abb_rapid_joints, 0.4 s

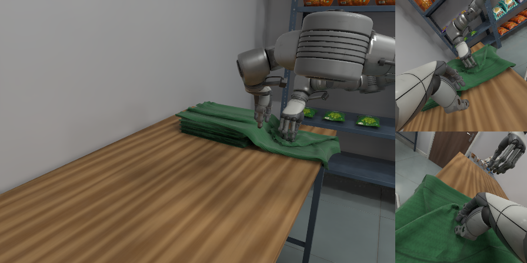R joints 50 48 -54 116 79 -60 -16, 564 -68 24, 0 4 -100, 11 99 4, 10, tips 16 37 134, 25 63 135, 6 64 135, -11 65 132. L joints 84 71 -81 115 115 -42 -28, 596 165 153, 1 -7 -100, -20 98 -7, 35, tips 14 -25 134, 25 -76 136, 7 -76 136, -11 -77 131. Torso joints 653. Base. Camera 234 1051 475, 53 -76 -36, -82 -57 0
T_ROB_R: MoveAbsJ [50.1,47.8,-54.1,115.6,78.7,-59.9,-15.6], vmax, fine, tool0;
T_ROB_R: g_MoveTo 10.3;
T_ROB_R: Set_thumb [16.4,37.4,134.2];
T_ROB_R: Set_index [24.8,63.5,135.3];
T_ROB_R: Set_middle [6.5,64.2,135.1];
T_ROB_R: Set_ring [-10.8,64.8,131.7];
T_ROB_L: MoveAbsJ [84.1,71.5,-81.5,114.9,115.0,-41.8,-28.2], vmax, fine, tool0;
T_ROB_L: g_MoveTo 35.1;
T_ROB_L: Set_thumb [14.4,-25.1,134.3];
T_ROB_L: Set_index [25.1,-76.4,135.8];
T_ROB_L: Set_middle [6.7,-76.4,135.6];
T_ROB_L: Set_ring [-11.3,-77.1,131.5];
Set_torso [653.2];
Set_base [0.0,0.0,0.0];

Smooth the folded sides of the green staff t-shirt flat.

T_ROB_R: MoveAbsJ [49.7,47.5,-54.4,115.2,78.2,-59.6,-15.9], vmax, fine, tool0;
T_ROB_R: g_MoveTo 10.8;
T_ROB_R: Set_thumb [16.5,37.0,133.9];
T_ROB_R: Set_index [24.7,63.9,135.7];
T_ROB_R: Set_middle [6.5,63.2,135.0];
T_ROB_R: Set_ring [-11.9,63.8,130.7];
T_ROB_L: MoveAbsJ [84.1,71.4,-81.5,114.7,115.1,-41.8,-28.3], vmax, fine, tool0;
T_ROB_L: g_MoveTo 35.3;
T_ROB_L: Set_thumb [14.6,-25.6,134.4];
T_ROB_L: Set_middle [6.7,-76.5,135.5];
T_ROB_L: Set_ring [-11.2,-76.9,130.8];
